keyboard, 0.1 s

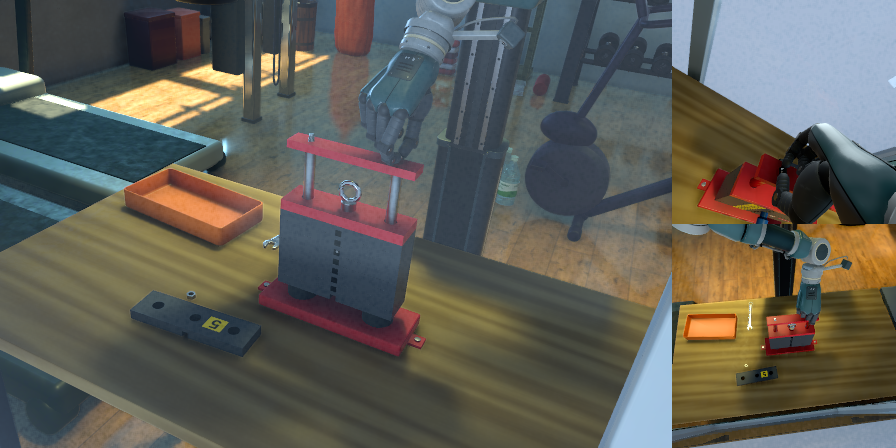R 104 317 733, -1 100 1, -57 0 -82, 2, tips 17 34 106, 18 58 108, 7 45 62, -10 42 56, -22 42 51. Base. Camera 1395, 4 49 87, 100 -7 0

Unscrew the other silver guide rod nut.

> d1 f1 q13 x2
